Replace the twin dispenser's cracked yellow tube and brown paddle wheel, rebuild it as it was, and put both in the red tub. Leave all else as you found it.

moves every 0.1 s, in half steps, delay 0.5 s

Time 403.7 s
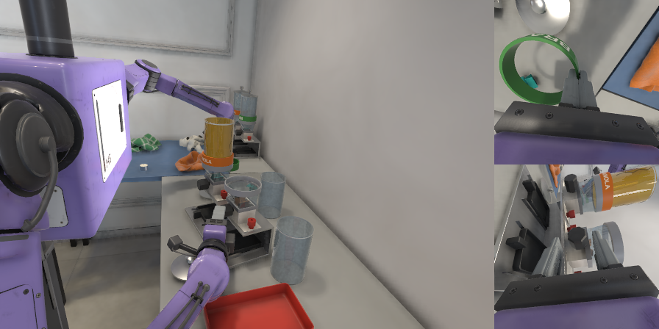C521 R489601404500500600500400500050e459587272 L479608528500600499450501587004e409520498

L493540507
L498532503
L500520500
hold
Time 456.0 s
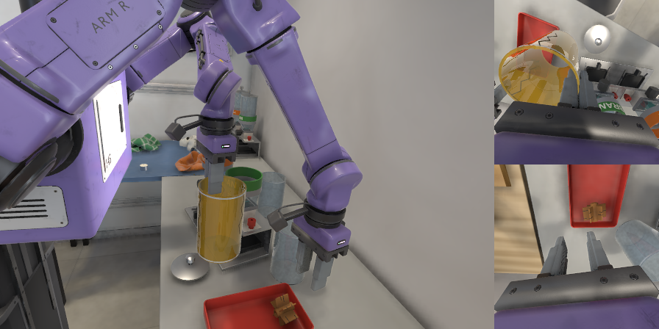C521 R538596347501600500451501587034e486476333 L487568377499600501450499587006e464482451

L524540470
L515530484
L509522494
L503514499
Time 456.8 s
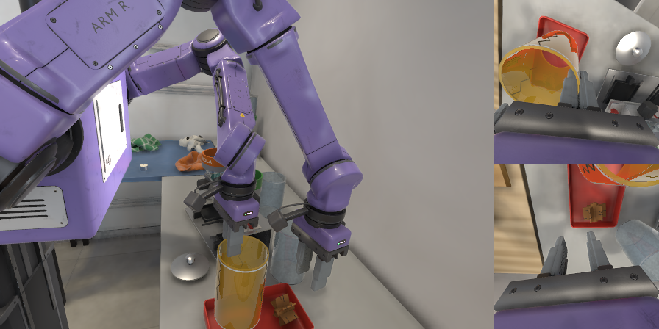C521 R538596347501600500451500587034e486476333 L500592358500600501450499587006e478497428

hold
hold
hold
L498510499
L498522499
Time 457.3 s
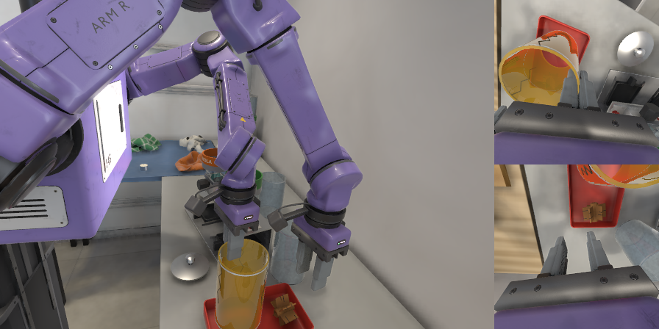C521 R538596347501600500451500587034e486476333 L500594358500600500450500587006e479498428

L498538499
L500546500
L500546500
L500540500e509526494
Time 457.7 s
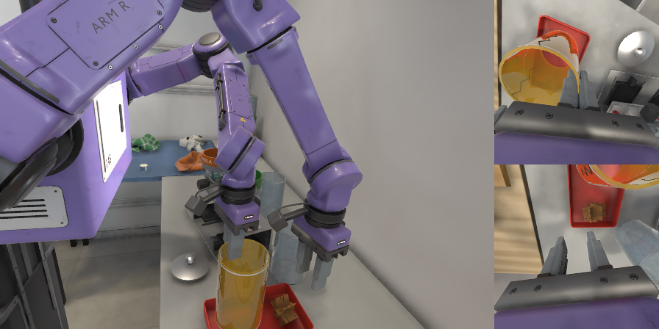C521 R538596347501600500451500587034e486476333 L500594358500600500450500587006e479499429

L498528499
L498520499
hold
L500504500
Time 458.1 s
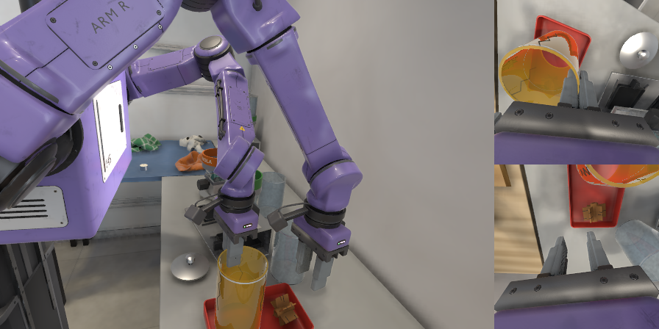C521 R538596347501600500451500587034e486476333 L500598358500600500450500587006e480501427

hold
hold
L500502500500500500528
hold
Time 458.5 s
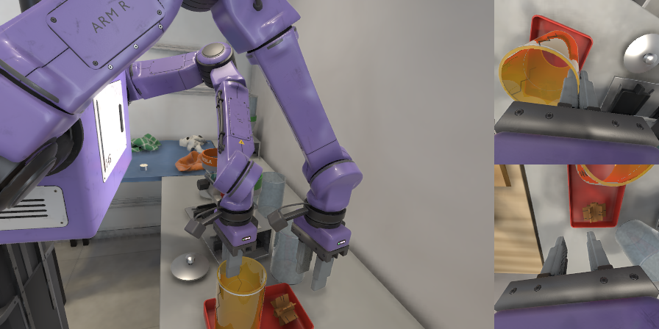C521 R538596347501600500451500587034e486476333 L500605357500600500450500587006e481505426

hold
hold
L500492500
L500480500
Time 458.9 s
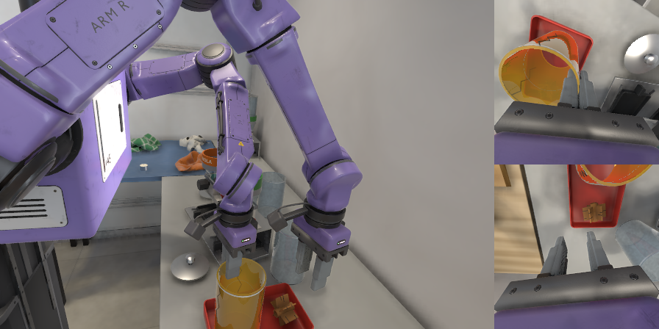C521 R538596347501600500451500587034e486476333 L500606357500600500450500587006e481505426

L500462500
L499446502e490472515
L501444503
L504454505
L512470519
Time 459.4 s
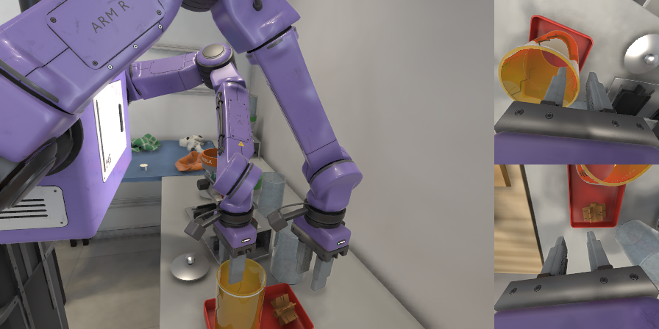C521 R538596347501600500451500587034e486476333 L500606357500600500450500587034e481505426

L522480536
L540484561
L553484584e491502570
R500500507 L564482605e487506584
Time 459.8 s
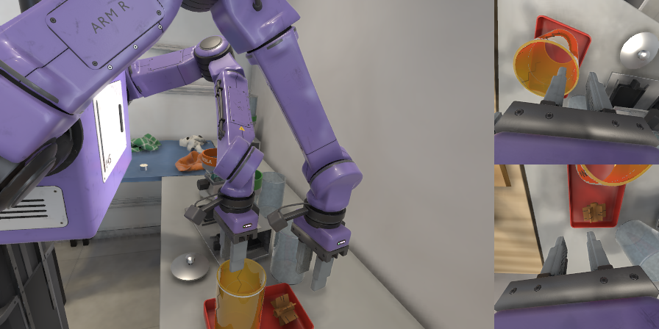C521 R538596347501600500451500587034e486476333 L500598357500600500450500587034e480501428

R503498518 L568482617e482508588
R505496537e505508503 L568482624e477508585
R510492556e507512507 L565482624e475508581
R515488578e512516508 L562484627e472510577
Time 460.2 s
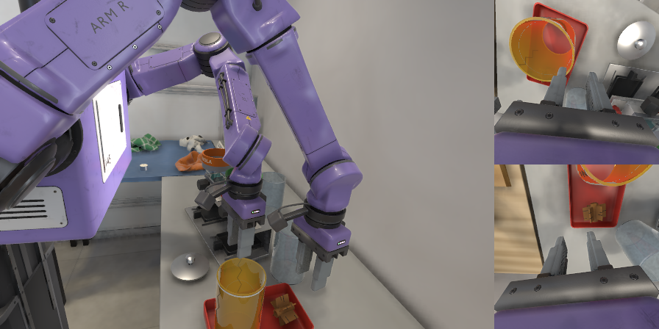C521 R538596347501600500451500587034e486476333 L504593364500600500450500587034e479499432

R519482597e516522508 L561486628e471512572
R521480608e521528508 L558488632e470514566
R522478611e525532509 L553488633e468516562
R517484603e526536512 L549490635e468516558
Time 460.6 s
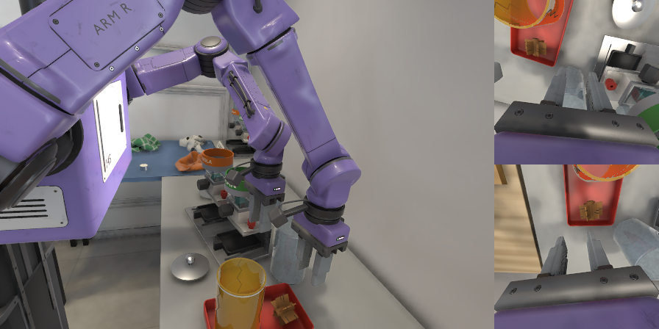C521 R539595351501600500451501587034e486476334 L516590384500600500450500587034e476500447

R513492588502500501500e525538513 L545492635e468518553
R510502570e520538513 L539498636e469520549
R508508550e518532509 L534500637e471522546
R506514532e516526505 L528506639e470524543
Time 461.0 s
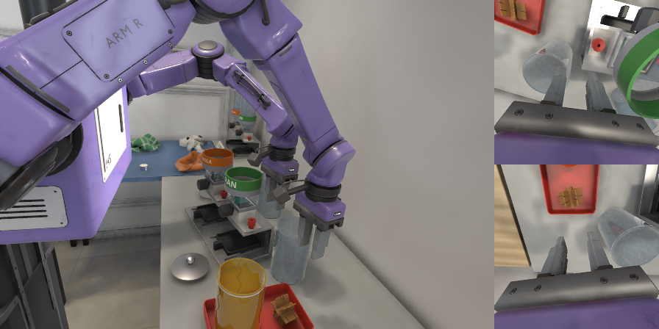C521 R542592367500600500451501587034e488479335 L526588406500600499450500587034e471502459

R502516515e514520500 L522512637e473524539
R500516504e512514496 L514518627e476526534
L507520611
L503522589
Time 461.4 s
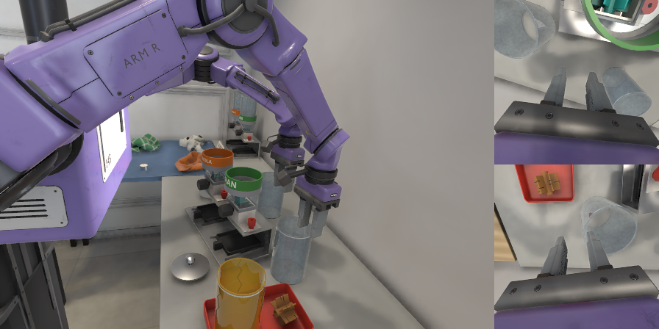C521 R544591381500600500451500587034e492486337 L533587429500600499450500587034e466505469

L500520567
R500500500 L499520542
L499522521
L500518507
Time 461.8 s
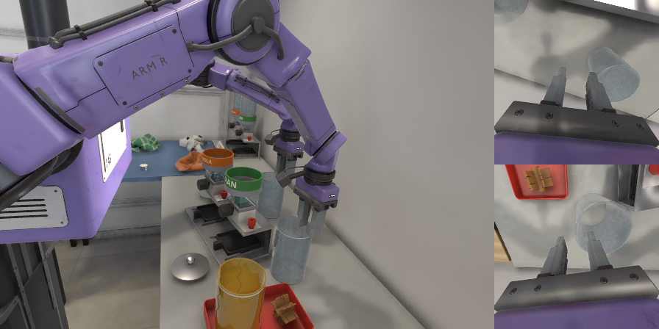C521 R544594384500600500451500587034e495489338 L537588449500600499450500587034e461509476

hold
hold
hold
R500510500 L498510499
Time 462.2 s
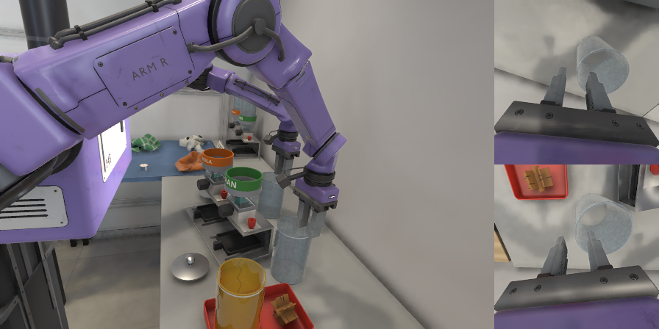C521 R544594384500600500451500587034e495490337 L537592462500600500450500587034e459512479

R501522498 L499524497
R501538498 L499540497
R501548498 L499548497e506526499
R500548500 L500546500
R498540499 L500540500
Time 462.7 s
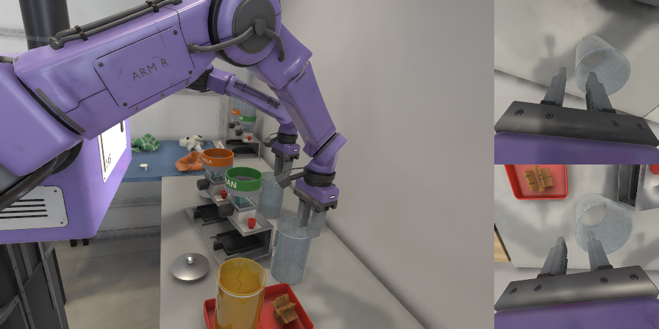C521 R544594384500600500451500587034e495490337 L537594463500600500450500587034e459513479

R498530499 L500530500
R498522499 L498522499
R500514500 L500514500
L500506500
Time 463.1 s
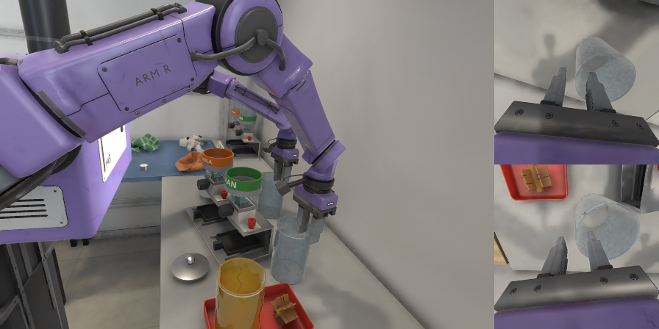C521 R545599384500600500451500587034e497493338 L537600462500600500450500587034e460515478

hold
hold
R498500499500500500466 L498500499500500500466
hold
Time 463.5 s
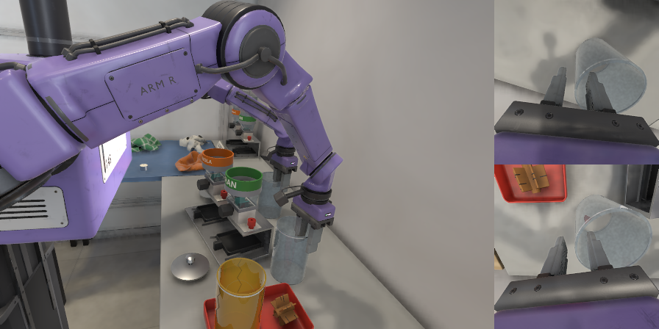C521 R544605384500600500451500587034e498497339 L537606462500600500450500587034e461519478

L500500500
hold
hold
hold
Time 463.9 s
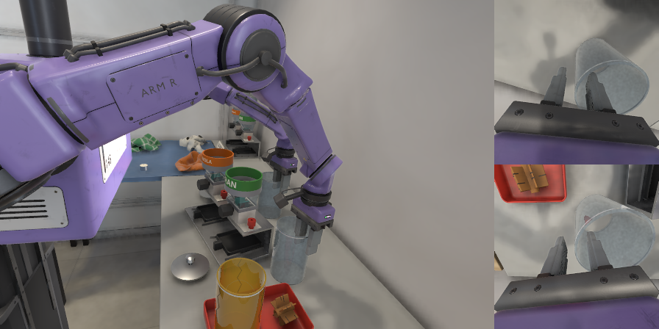C521 R545606384500600500451500587034e498497340 L537606462500600500450500587034e461519478

hold
hold
R501488498 L500486500
R501472498 L500470500
R500446500 L497444498
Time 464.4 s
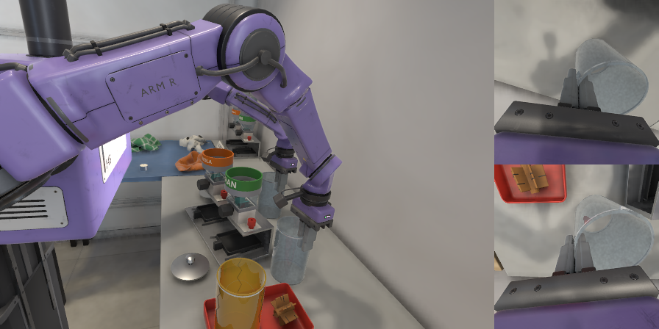C521 R544606384500600500451500587006e498497340 L537606462500600500450500587006e461519478

R497422501 L492422497e481466512
R496396500 L484396495e471454515
R496378500 L479380496e466448516
R493368500 L473370495e459444516
R488366500500500500500 L468366494e457444515
R483364504 L461366490e454444513
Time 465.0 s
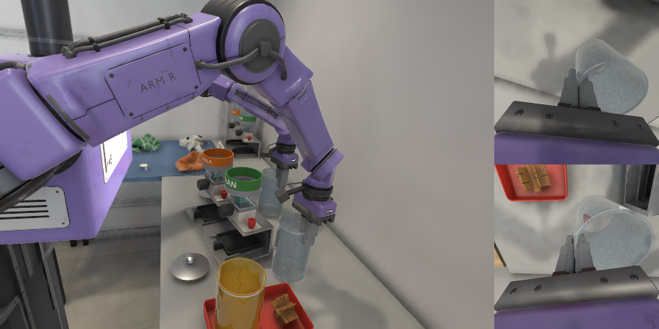C521 R545601384500600500451500587006e497495339 L537601462500600500450500587006e460517478

R479364508 L455368488e452446512
R470368514 L448372488
R462370519 L440376486
R450378530 L430382484
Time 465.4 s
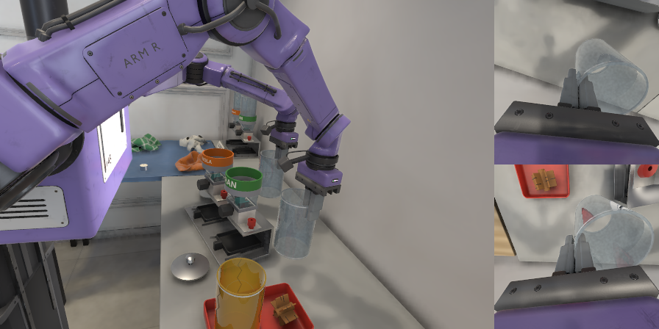C521 R544582384500600500451500587006e492484335 L534582462500600500450500587006e455509481

R439386540 L420390480e432464514
R427404551 L406402476e425474517
R416420561e466480502 L396418474e422484519
R409444568e481488500 L389438470e418492521
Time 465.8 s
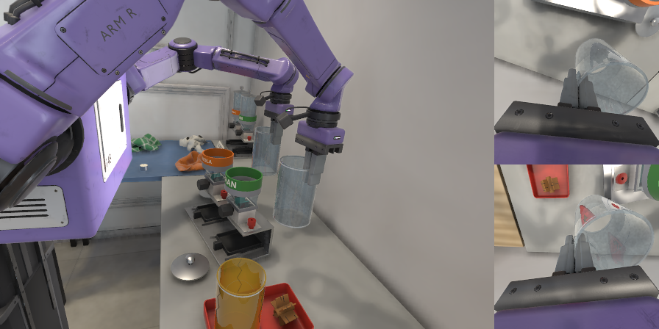C521 R540559385500600499451501587006e485474331 L526560460500600500450500587006e447500483

R408462570e491494504 L387460466
R417482563e498502506 L396480467
R430494555e500506512 L411496469
R447502542e502506511 L431504475
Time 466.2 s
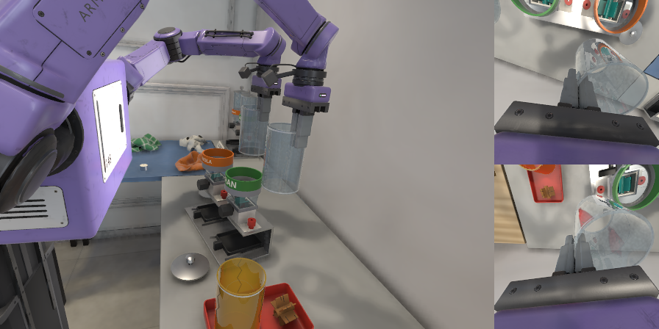C521 R530541392500600499451501587006e477468331 L513542457501600500450500587006e435493486

R464504531e505506508 L451510481
R479510518e511506502 L471512489
R490514508e514508497 L487516494
hold
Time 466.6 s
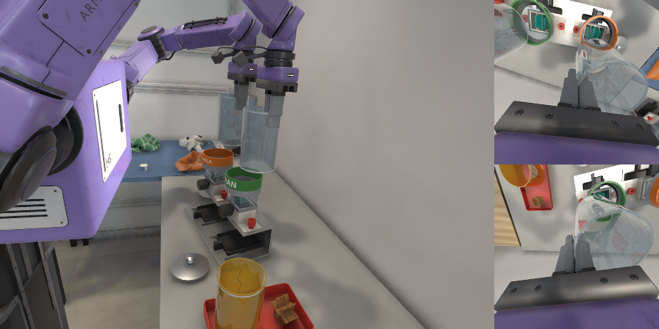C521 R517536402501600499451501587006e474466332 L496535452501600500450500587006e422493489

hold
L498500499
R498498499
hold
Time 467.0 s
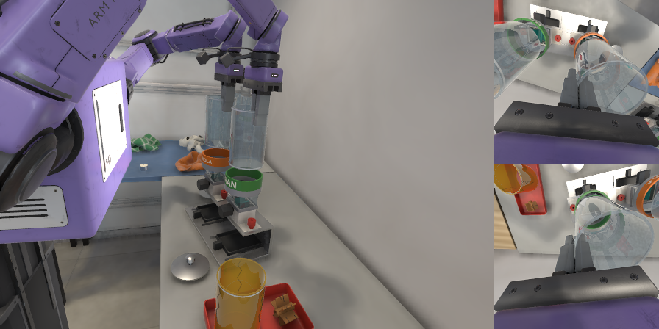C521 R509537409501600499451501587006e474467334 L487537449500600500450500587006e416496491

hold
hold
R498506499502500501500 L501508498
R497516498 L501518498
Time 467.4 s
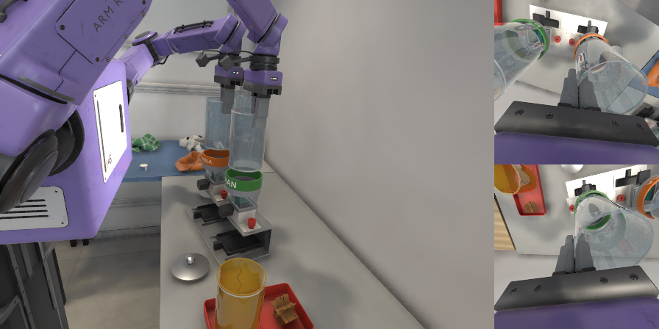C521 R509538409500600499451501587006e475468333 L486538449500600500450500587006e416497492

R497522498 L498524499
R498522499 L498522499
R500516500 L498518499
R500512500 L500514500
hold
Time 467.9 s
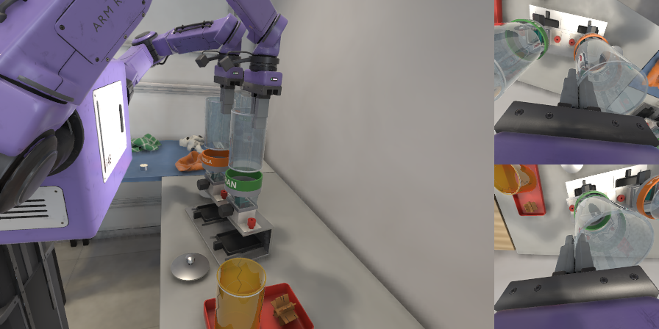C521 R509539409500600500451501587006e475468334 L486539448500600500450500587006e416497492

R499502497
L498500499
hold
hold
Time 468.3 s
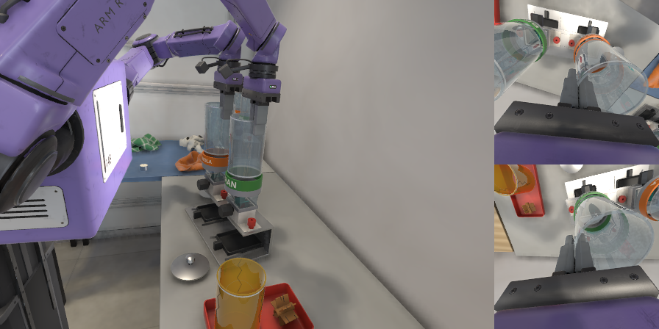C521 R509543409500600500451500587006e476469334 L486543448500600500450500587006e416498492

hold
hold
hold
R498496499
hold
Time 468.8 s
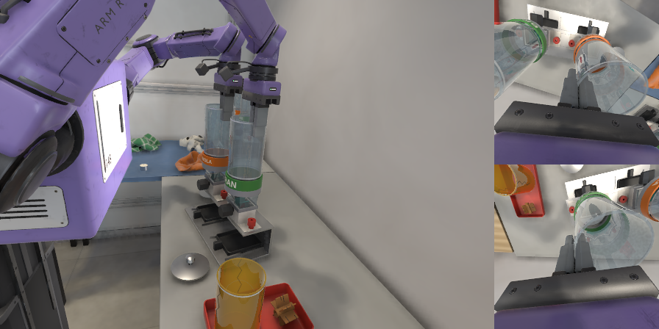C521 R509544409500600500451500587006e476469334 L486544449500600500450500587006e416499493

hold
R497498501 L499498497
R497500501 L499500497
R497502501 L499502497
R498504499 L498504499
R498504499 L498506499
R500506500 L498506499
R500506500 L498506499
R498508499 L498508499
R498508499 L498510499
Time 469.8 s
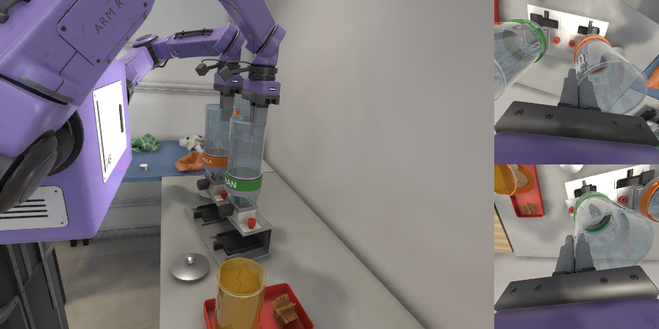C521 R509544409500600500451500587006e476469334 L486544448500600500450500587006e416499493

R498508499 L498510499
R500508500 L498510499
R500510500 L500510500
R498510499 L500512500
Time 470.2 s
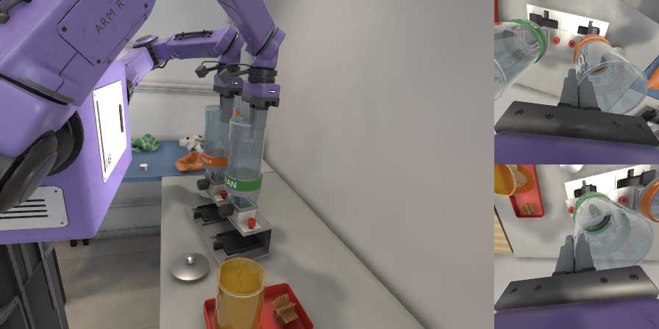C521 R509545409500600500451500587006e476469334 L486545448500600500450500587006e416499493

R498510499 L501510498
R498508499 L499510497
R498508499 L498510499
R498508499 L498510499
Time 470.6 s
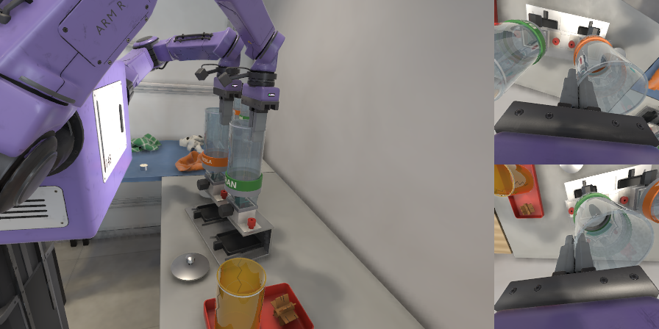C521 R509547409500600500451500587006e476469335 L486547448500600500450500587006e416500493

R500510500 L498510499
R500510500 L498510499
R500510500 L498512499
R498508499 L500510500
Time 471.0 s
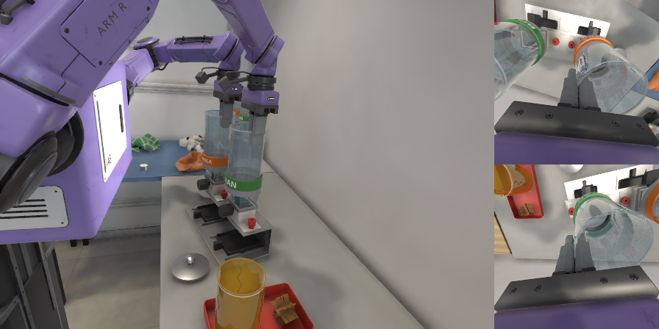C521 R509549409500600500451500587006e477470335 L486549448500600500450500587006e416501493

R498508499 L500510500
R498508499 L500510500
R499510497 L498510499
R501510498 L498510499
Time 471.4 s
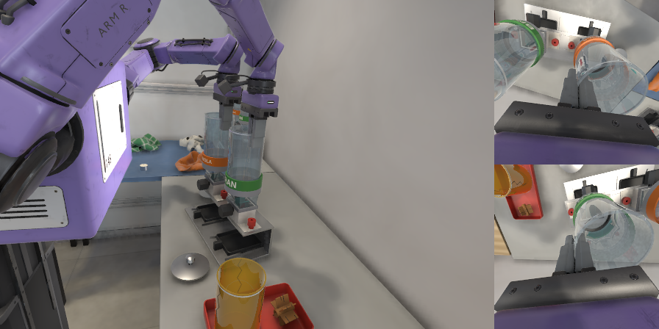C521 R509551409500600500451500587006e477470335 L486551448500600500450500587006e416502494

R500510500 L498508499
L499508497
R498502499
hold
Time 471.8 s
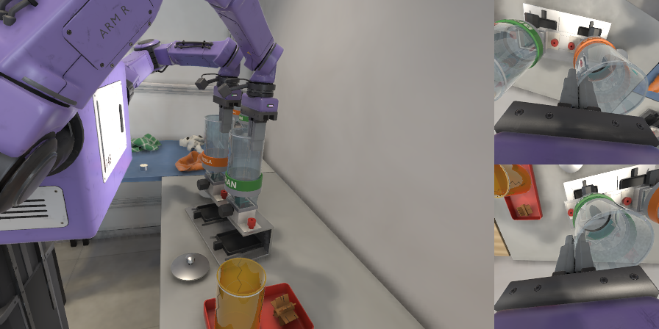C521 R509553409500600500451500587006e477471336 L486553448500600500450500587006e416502494

hold
hold
R500502500500498500528 L500502500500500500528
hold
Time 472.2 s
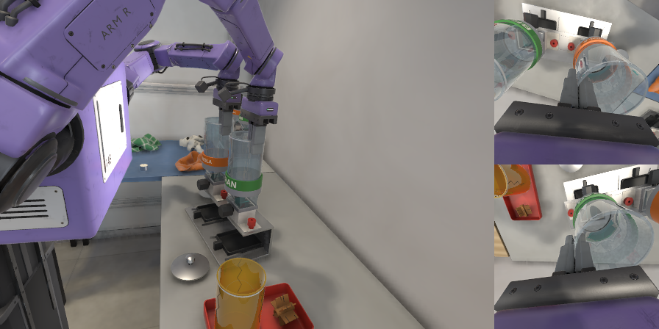C521 R509555409500600500451500587006e478471336 L486555448500600500450500587006e416503494

hold
hold
R500498500 L500496500
R498486499 L500486500
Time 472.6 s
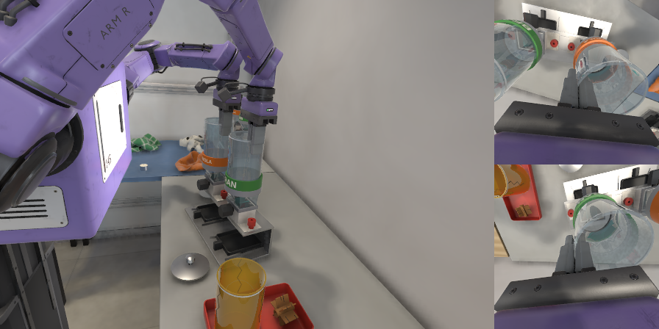C521 R509555409500600500451500587006e478471336 L486555448500600500450500587007e416503494

R498470499 L500470500
R498448499 L500452500
R499434497 L500438500e499482494
R501432491 L502440504
R501442484e498486473 L502450508
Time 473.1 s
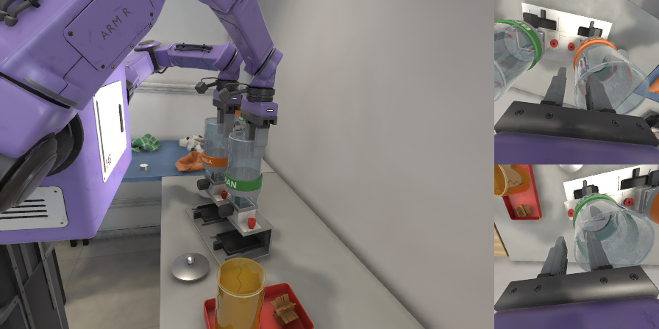C521 R509555409500600500450500587034e478471336 L486555448500600500450500587034e416503494

R500464486e526500467 L504468509
Re552520462
Re570538464
Re576550466
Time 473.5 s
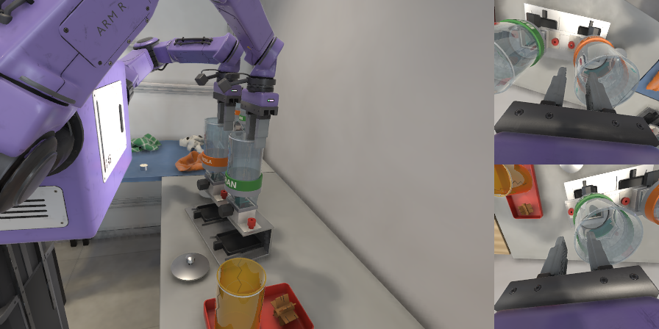C521 R509548409500600500450500587034e476469335 L486549448500600500450500587034e416501493

Re576558470
Re573564475
R499498487500502500514e559554471 L504496512500502500514
R498496463e539528454 L515486540
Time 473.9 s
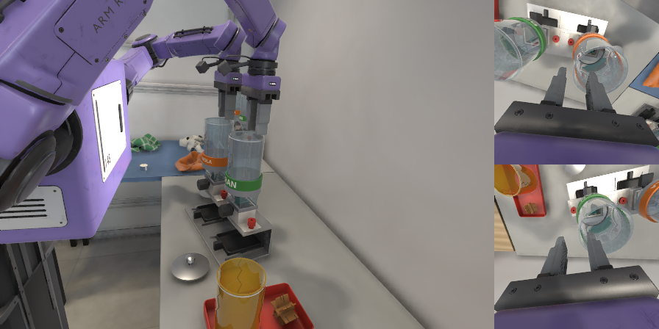C521 R508541407500600500450500587034e479469330 L487542450500600500450500587034e415499493

R494506439e523508434 L524484574500500500500
R487526423 L527492603
R477556421 L524512619
R469584426500498500500e518516431 L514534627
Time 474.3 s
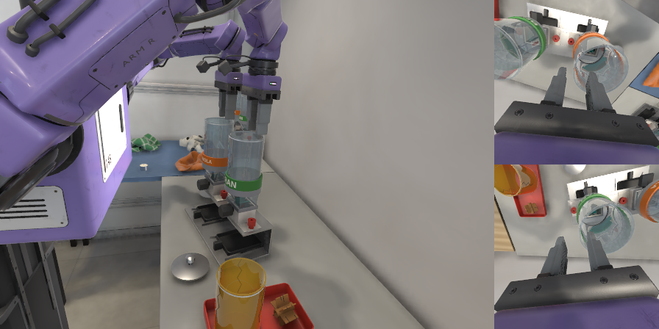C521 R509541407500600500450500587034e492478325 L487542450500600500450500587034e415499493

R461608438e522528447 L504558624
R455622452e523534467 L491580615
R448628467e524538492 L482596600
R444630481e523538512 L471608586
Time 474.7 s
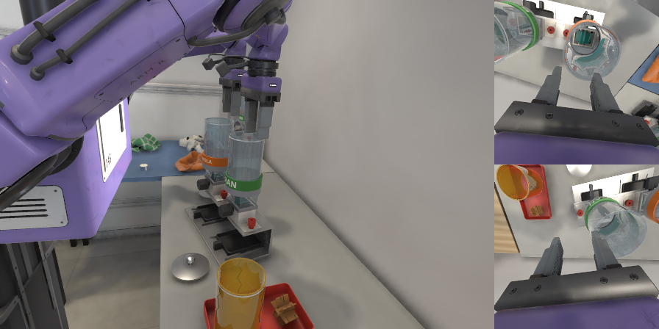C521 R508541400500600500451500587048e498481315 L489540457500600500451500587048e414501493

R440630490e524540529 L467618571
R439630499e522544544 L462624556
R437628505e518544557 L459628545
R436628511e515552569 L459630535
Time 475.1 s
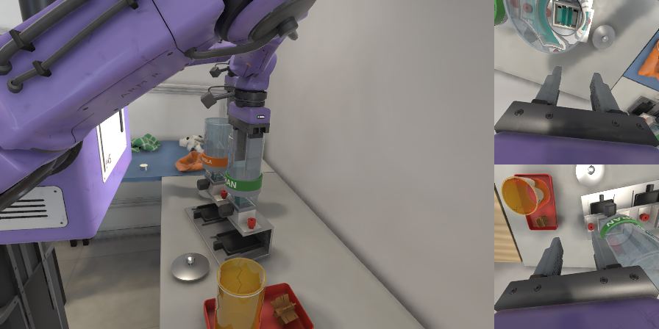C521 R502558387501600501450500587048e501485305 L492548480500600499451501587048e411509496

R435624516e511554576 L458630528
R434622518e506558580 L458632521
R439612521e499558580 L460632515
R445600520e496560573 L460630510
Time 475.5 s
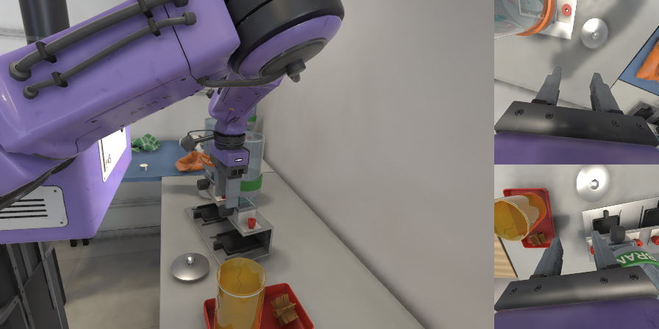C521 R492580385500600500450500587048e505492309 L486567493500600499451501587048e403522497

R456580517e493550560 L463620505
R465562514 L468606501
R477544509 L475586498
R488532504 L482564498
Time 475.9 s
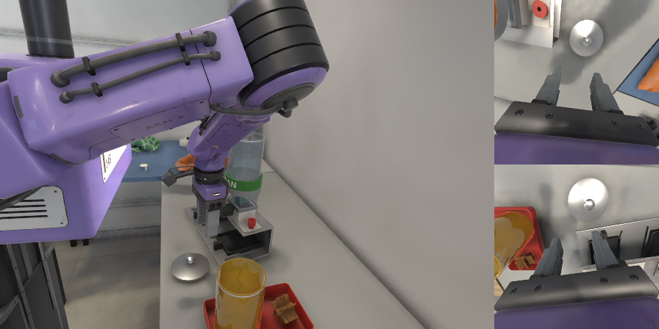C521 R482602387500600500450500587048e507501322 L479589499500600500451500587048e396532496

R496522502 L491546499
L496534500
L498522499
hold
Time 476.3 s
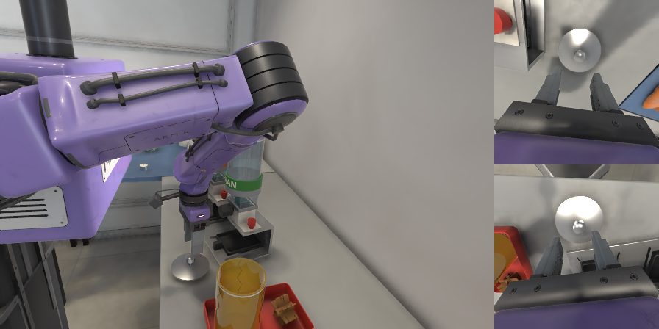C521 R474616390500600500450500587048e506510333 L474608500500600500450500587048e392537494

hold
hold
R498510499 L501512498
R498522499 L501524498
